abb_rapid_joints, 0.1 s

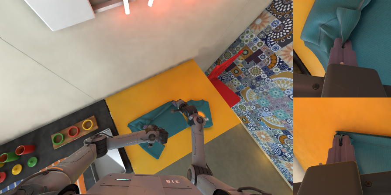R joints -9 0 11 87 -34 -45 82, 461 -221 826, 50 28 -82, -72 -40 -57, 4. L joints 17 5 -84 80 -16 -105 66, 256 10 827, 28 50 -82, -41 -71 -57, 4. Torso joints 592. Base. Camera 212 1 1697, 31 1 -95, 3 -100 0
T_ROB_R: MoveAbsJ [-8.5,0.1,11.3,87.4,-33.9,-45.5,82.0], vmax, fine, tool0;
T_ROB_R: g_MoveTo 3.8;
T_ROB_L: MoveAbsJ [17.3,5.2,-83.9,80.2,-15.6,-105.1,65.6], vmax, fine, tool0;
T_ROB_L: g_MoveTo 3.6;
Set_torso [592.2];
Set_base [0.0,0.0,0.0];

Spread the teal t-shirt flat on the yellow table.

T_ROB_R: MoveAbsJ [-8.6,0.1,11.4,87.3,-33.8,-45.0,81.8], vmax, fine, tool0;
T_ROB_R: g_MoveTo 3.2;
T_ROB_L: MoveAbsJ [17.5,5.0,-83.9,79.9,-15.5,-105.1,65.7], vmax, fine, tool0;
T_ROB_L: g_MoveTo 2.4;
Set_base [0.0,0.3,0.0];
